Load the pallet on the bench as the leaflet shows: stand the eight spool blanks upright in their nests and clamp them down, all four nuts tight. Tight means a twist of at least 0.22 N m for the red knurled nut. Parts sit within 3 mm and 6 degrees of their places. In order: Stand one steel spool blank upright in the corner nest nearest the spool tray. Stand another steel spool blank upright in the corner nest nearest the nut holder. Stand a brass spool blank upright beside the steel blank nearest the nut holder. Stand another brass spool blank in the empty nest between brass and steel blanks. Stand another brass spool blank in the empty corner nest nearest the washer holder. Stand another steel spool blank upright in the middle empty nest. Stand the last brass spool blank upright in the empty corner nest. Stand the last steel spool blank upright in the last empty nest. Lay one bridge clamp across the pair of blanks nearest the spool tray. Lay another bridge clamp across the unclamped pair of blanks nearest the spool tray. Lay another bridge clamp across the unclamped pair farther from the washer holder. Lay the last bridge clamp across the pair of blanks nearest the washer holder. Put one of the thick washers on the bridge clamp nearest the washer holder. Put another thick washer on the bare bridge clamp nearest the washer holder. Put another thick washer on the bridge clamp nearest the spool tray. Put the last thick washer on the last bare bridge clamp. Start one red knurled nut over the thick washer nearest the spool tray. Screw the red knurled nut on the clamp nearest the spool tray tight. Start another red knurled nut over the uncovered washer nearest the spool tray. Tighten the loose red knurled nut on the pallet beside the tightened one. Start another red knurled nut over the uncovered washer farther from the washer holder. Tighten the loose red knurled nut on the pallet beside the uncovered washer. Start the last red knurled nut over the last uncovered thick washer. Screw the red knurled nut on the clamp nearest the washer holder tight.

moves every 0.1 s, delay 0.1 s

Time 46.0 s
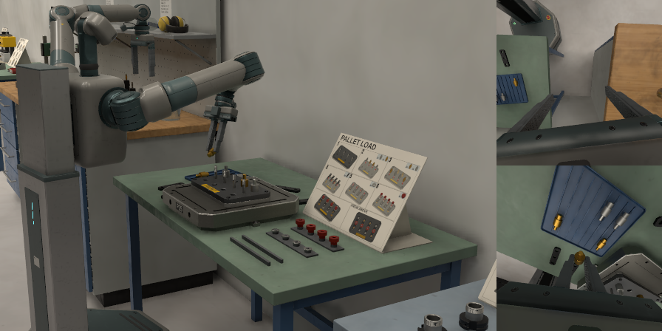C514 R464644884480593470583500445025e497559827 L384583994500600500437500578128e307522957

R512473463516483492500
R513477461516483493500
R513480459516483494500
R513482458517483494500
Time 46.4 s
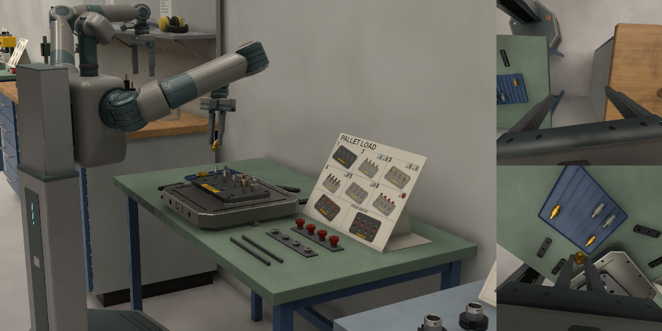C514 R468636873494599485592500462025e500550808 L384583994500600500437500578128e307522957

R514486456517483495500e510501420
R514489456518483496500e507508415
R515491456518483497500
R514493455518483498500
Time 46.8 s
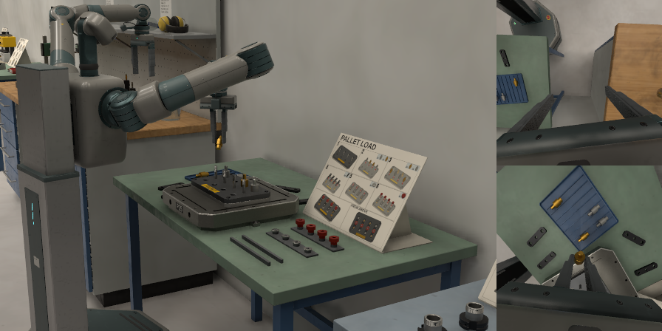C514 R472631859501600504598500480025e503549782 L384583994500600500437500578128e307523957

R514496455518483499500
R514498455518483499500
R515501455518483500500
R515503455518483501500
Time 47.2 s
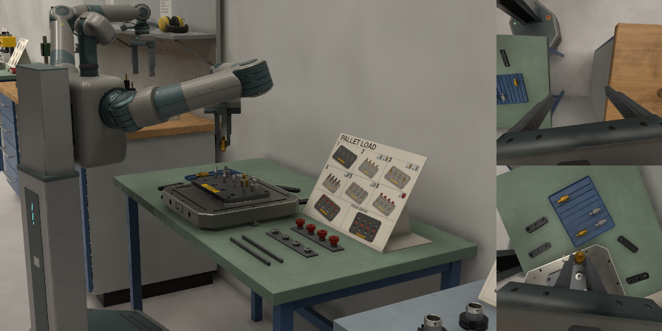C514 R477630845500597525600500499025e502559751 L384583994500600500437500578128e307523957

R514505456518483502500
R514507456518483502500
R514510457518483503500
R514512458518483504500
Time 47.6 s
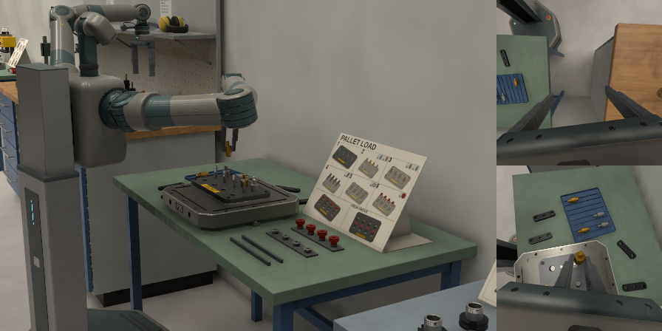C514 R481632831491590543598501519025e490577720 L384583994500600500437500578128e307523957

R514516459518483505500
R513520462517484506500
R511528468516484506500
R508533475515486505500e478516484
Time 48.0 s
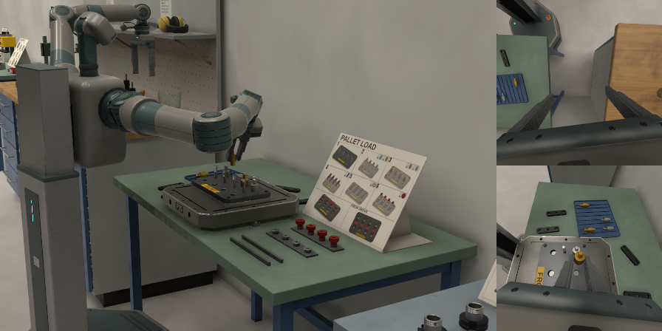C514 R486638818477579557593501537025e474591701 L384583994500600500437500578128e307523957

R505528484510490504500e489511492
R502518492e496506497
hold
hold
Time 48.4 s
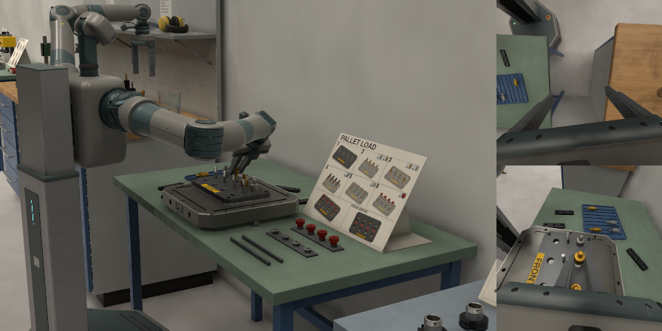C514 R487647813467571562589500546025e468595697 L384583994500600500437500578128e308522957

hold
hold
R499499500501499500500
hold
hold
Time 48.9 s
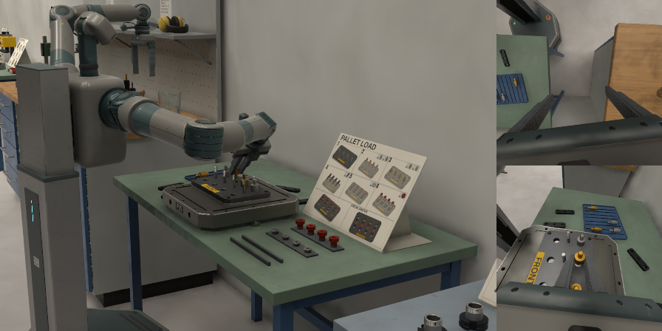C514 R487647813467571562588500547025e468595697 L384583994500600500437500578128e308522957

hold
R499502500
R499505500
R499509500
R499511500
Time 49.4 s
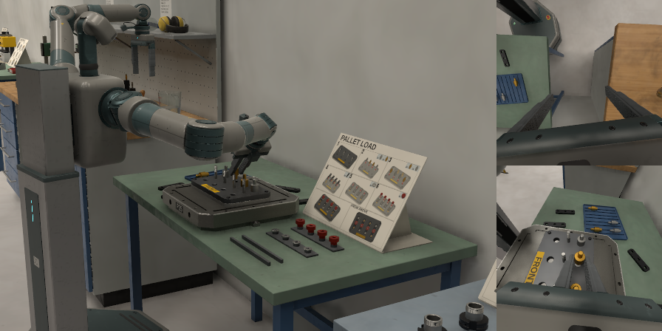C514 R487648813466571562588500548025e468595697 L384583994500600500437500578128e308522957

R499512500
R499512499
hold
R499504500
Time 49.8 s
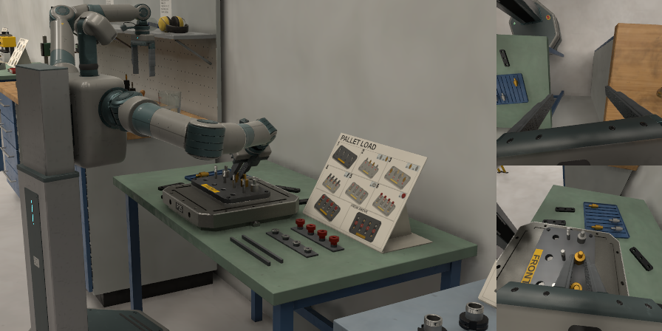C514 R487652813466571562588500548025e468595697 L384583994500600500437500578128e308522957

hold
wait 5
R498499501
hold
hold
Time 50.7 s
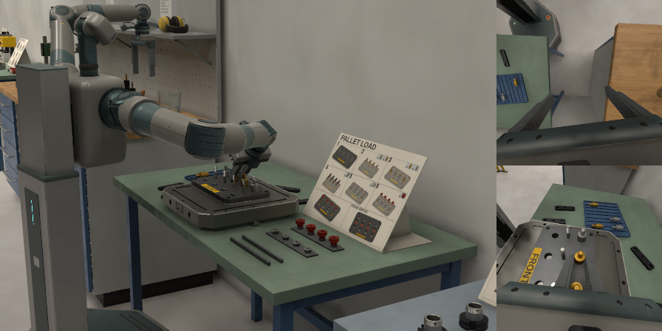C514 R487653813466571562588500547025e469594697 L384583994500600500437500578128e308522957

hold
R498499501500500500511
hold
hold
hold
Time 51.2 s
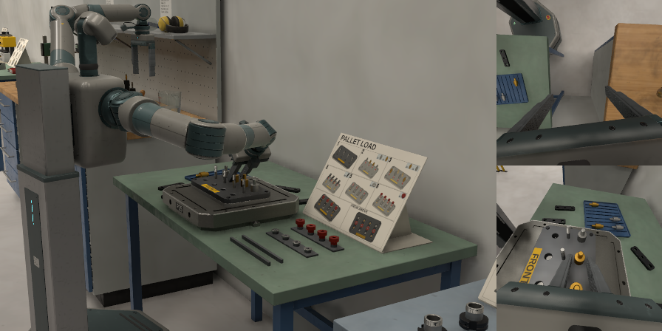C514 R487653813466571562588500548036e469594697 L384583994500600500437500578128e308522957

hold
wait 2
R499489500499499499500
R499480501498496498500
R498473505495491496500
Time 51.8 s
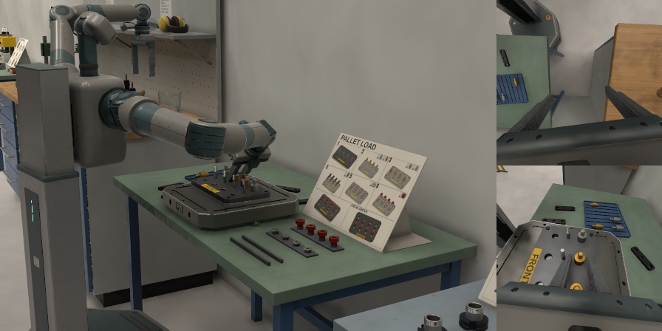C514 R487653813466571562588500548036e469594697 L384583994500600500437500578128e308522957

R497471510492486494500
R496472516490483493500
R495475521489481492500
R493478524489480491500
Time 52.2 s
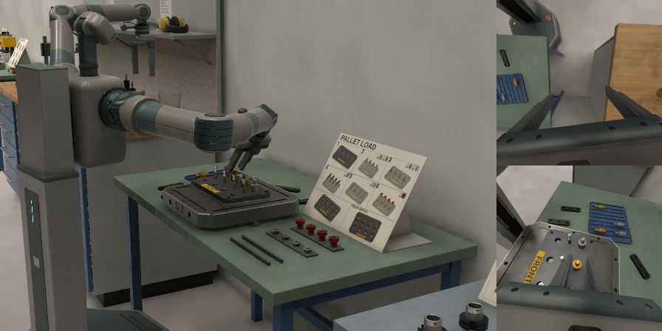C514 R487644816463577552581499558036e476590703 L384583994500600500437500578128e308522957

R493480527489480489500
R492483529490480489500
R492486530491480488503e535465560
R492489531492480488500e530463560
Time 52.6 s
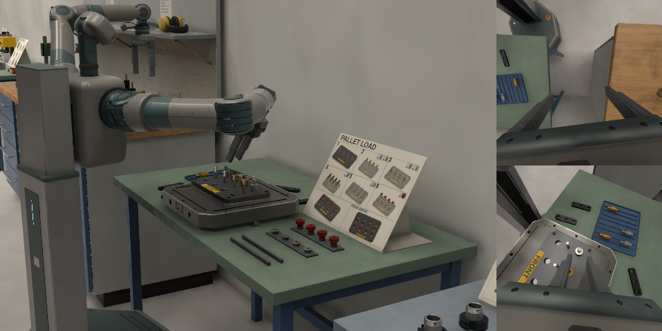C514 R485638824462586534566500575036e490580719 L384583994500600500437500578128e308522957

R492490532492480488500e527466561
R492492532493480487500e523469562
R492494533494480486500e519470563
R492497533495480486500e515472562
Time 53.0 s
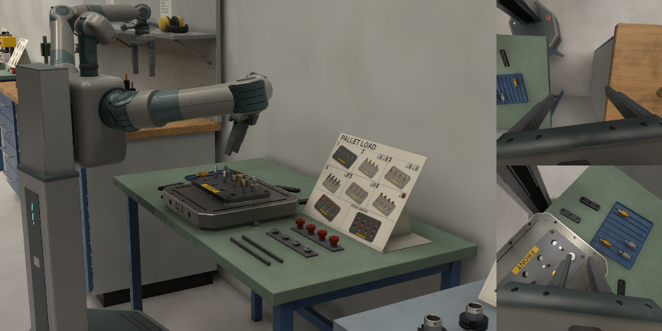C514 R483635835469593517548500588039e499569738 L384583994500600500437500578128e307522957

R492499532496480486503e511473561
R492501532496481486500e509477560
R492503532497480486500e506480559
R492506532498480486500
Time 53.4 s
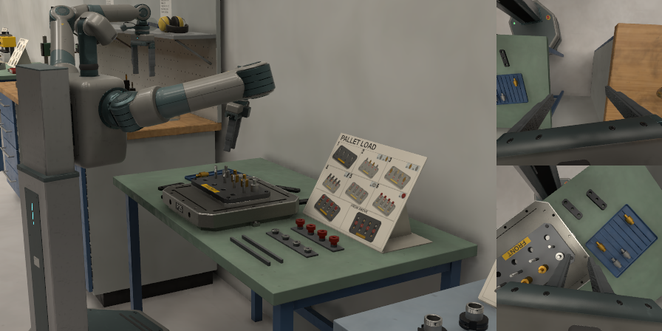C514 R481634845481598505527500596042e504560757 L384583994500600500437500578128e307522957

R492508531499480485500
R493511530500480485500
R493514529500480485500
R494517527501480485500
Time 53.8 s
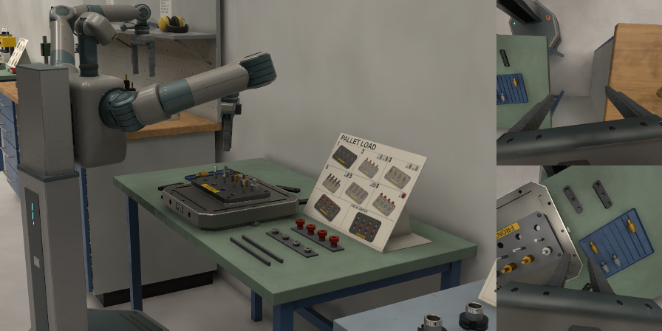C514 R479637856497600500505500600042e505555775 L384583994500600500437500578128e307523957

R494519526502480486500
R495522523503480486500e498501538
R495525520504480486500e498504534
R496527516505480486500e498507530
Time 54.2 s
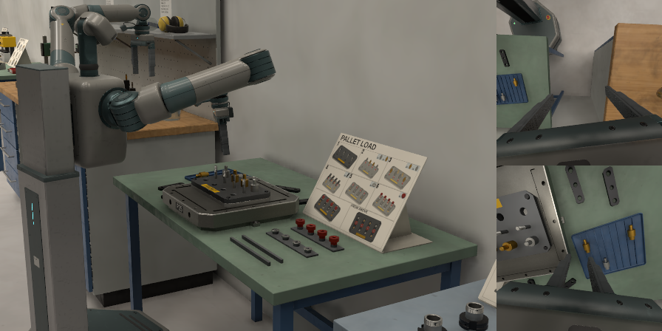C514 R477643865513599502483500598042e505554789 L384583994500600500437500578128e307523957

R496529513506480486500
R497530510506480486500
R497532508507480487500
R498534505507481488500
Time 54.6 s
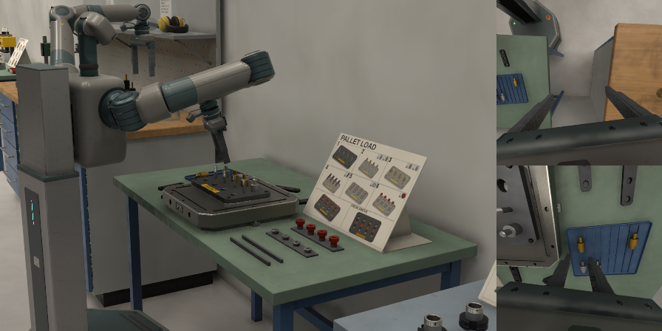C514 R477653870527596511461500592042e505557798 L384583994500600500437500578128e307522957

R498534503507483489500
R499527501505488493500
R499516500
R499507499
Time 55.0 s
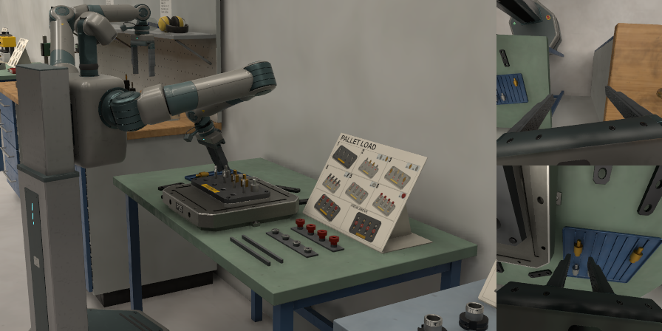C514 R476663871535591523444500583042e507566802 L384583994500600500437500578128e307522957

R499502499501499499500
hold
hold
hold
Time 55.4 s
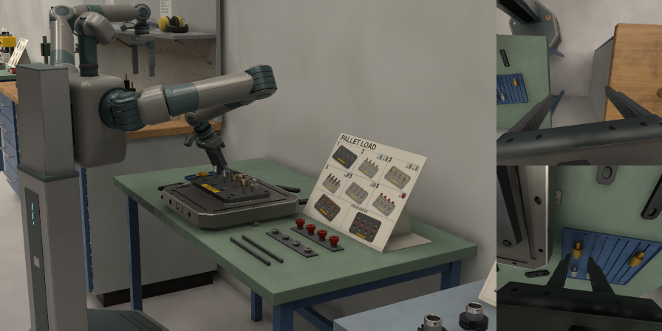C514 R476665872536590525442500582042e507568802 L384583994500600500437500578128e307522957

hold
hold
R500500498
R501500497
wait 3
